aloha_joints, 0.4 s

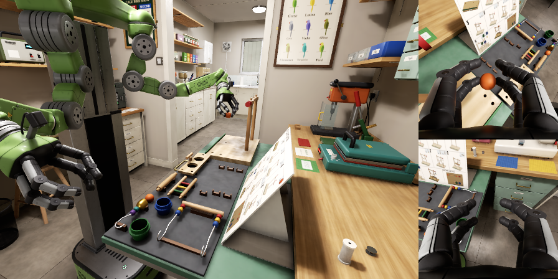R joints 54 -32 67 76 87 -109 61, 471 -399 245, 77 28 -58, 34 -94 0, 39, tips 18 -28 147, 18 27 146, -18 28 146, -18 -27 146. L joints 44 -23 86 47 99 -133 72, 491 340 276, 49 -54 -68, -66 -74 12, 22, tips 19 19 147, 18 -19 147, -18 -20 147, -18 20 147. Torso joints 730. Base. Camera 833 -573 462, -42 85 -33, 89 45 3
[0.771, -0.394, 1.505, 0.819, 1.721, -2.328, 1.260, 0.17, 0.019, 0.019, 0.147, 0.018, -0.019, 0.147, -0.018, -0.020, 0.147, -0.018, 0.020, 0.147, 0.944, -0.560, 1.177, 1.325, 1.520, -1.909, 1.073, 0.31, 0.018, -0.028, 0.147, 0.018, 0.027, 0.146, -0.018, 0.028, 0.146, -0.018, -0.027, 0.146, 0.730, 0.000, 0.000, 0.000]

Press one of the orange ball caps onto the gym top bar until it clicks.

[0.909, -0.289, 1.524, 0.809, 1.611, -2.267, 1.375, 0.18, 0.019, 0.019, 0.147, 0.018, -0.020, 0.146, -0.018, -0.011, 0.144, -0.018, 0.011, 0.144, 0.944, -0.561, 1.176, 1.326, 1.519, -1.907, 1.070, 0.31, 0.018, -0.028, 0.147, 0.018, 0.028, 0.146, -0.018, 0.028, 0.146, -0.018, -0.028, 0.146, 0.731, 0.000, 0.000, 0.000]
